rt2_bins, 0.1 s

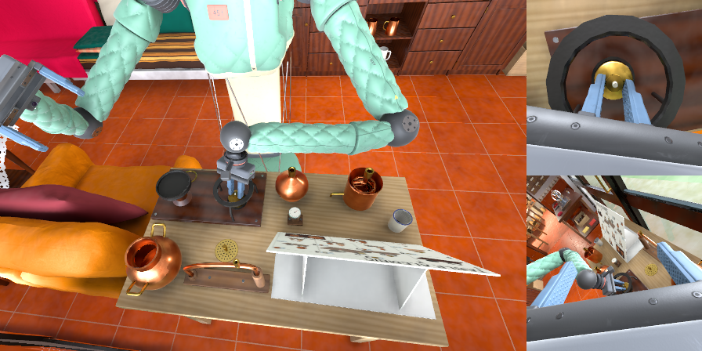R 682 -262 484, 34 86 -38, 79 -48 -37, 110. L 590 -12 66, 29 -14 -95, -43 -90 0, 25. Camera 1022 148 762, -58 -8 -81, -3 100 -8

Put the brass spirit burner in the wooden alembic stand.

0 128 128 128 128 128 128 0 128 128 128 128 128 128 163
